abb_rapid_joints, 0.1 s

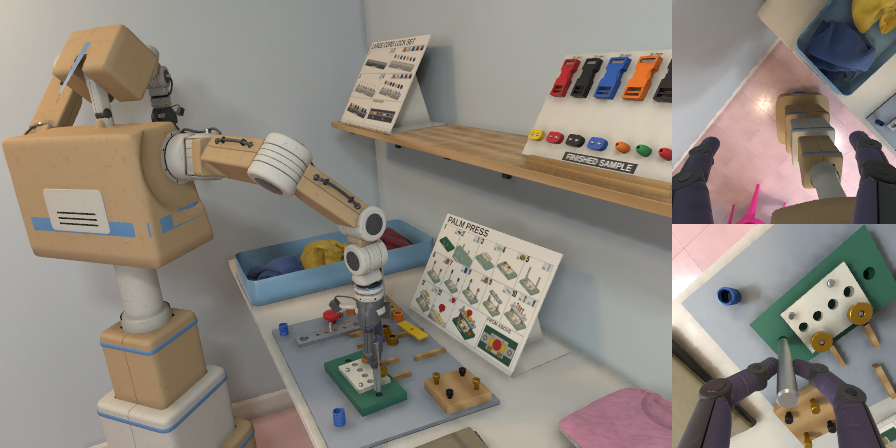R joints 79 121 -125 93 -45 3 55, 2 -648 879, 0 0 -100, 99 13 0, 10, tips 0 -12 145, 0 14 146. L joints 140 11 -113 86 -84 49 -112, 377 159 1252, 0 0 -100, 0 -100 0, 126, tips 0 75 146, 0 -74 147. Torso joints 601. Base. Camera -887 -1043 1497, 85 43 -30, 42 -90 -10
T_ROB_R: MoveAbsJ [79.3,120.6,-124.5,93.3,-45.5,3.1,55.0], vmax, fine, tool0;
T_ROB_R: g_MoveTo 9.8;
T_ROB_R: Set_thumb [0.0,-12.2,145.3];
T_ROB_R: Set_index [0.0,14.2,145.9];
T_ROB_L: MoveAbsJ [139.5,11.2,-112.8,86.3,-83.9,48.5,-112.3], vmax, fine, tool0;
T_ROB_L: g_MoveTo 126.1;
T_ROB_L: Set_thumb [0.0,74.6,146.0];
T_ROB_L: Set_index [0.0,-74.0,146.6];
Set_torso [600.8];
Set_base [0.0,0.0,0.0];

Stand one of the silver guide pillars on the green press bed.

T_ROB_R: MoveAbsJ [79.5,120.4,-124.9,93.0,-45.2,3.2,55.0], vmax, fine, tool0;
T_ROB_R: g_MoveTo 0.0;
T_ROB_R: Set_thumb [0.0,3.4,138.7];
T_ROB_R: Set_index [0.0,-8.6,134.6];
